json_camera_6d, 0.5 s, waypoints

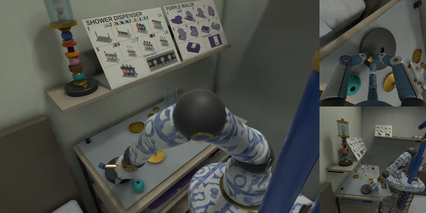R -156 273 838, -32 47 82, 42 -71 57, 11, tips 0 -16 146, 6 4 142, -15 9 147. Base. Camera 734, -5 -84 -54
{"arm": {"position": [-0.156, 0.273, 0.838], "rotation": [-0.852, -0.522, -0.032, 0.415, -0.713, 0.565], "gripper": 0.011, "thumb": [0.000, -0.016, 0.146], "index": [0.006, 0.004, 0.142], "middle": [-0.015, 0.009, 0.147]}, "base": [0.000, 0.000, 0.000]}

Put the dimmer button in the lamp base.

{"arm": {"position": [-0.155, 0.273, 0.838], "rotation": [-0.852, -0.522, -0.032, 0.416, -0.713, 0.565], "gripper": 0.022, "thumb": [0.000, -0.022, 0.147], "index": [0.012, 0.007, 0.143], "middle": [-0.020, 0.012, 0.147]}, "base": [0.000, 0.000, 0.000]}
